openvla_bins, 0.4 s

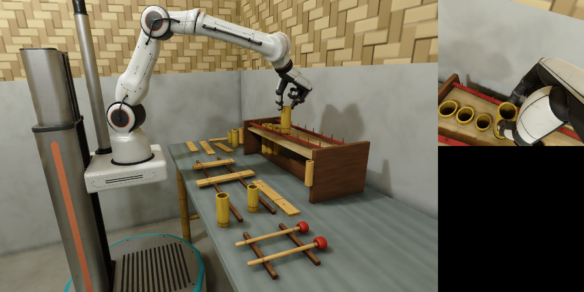R 293 -174 1075, -8 77 63, 95 -14 29, 20, tips 22 37 176, 21 94 178, 9 64 88, -15 61 79, -31 59 72. Base. Camera 434, -4 -96 -29

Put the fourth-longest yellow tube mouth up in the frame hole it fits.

129 146 133 128 128 128 10 128 128 128 128 128 128 128 128 128 128 128 128 128 128 128 128 128 128
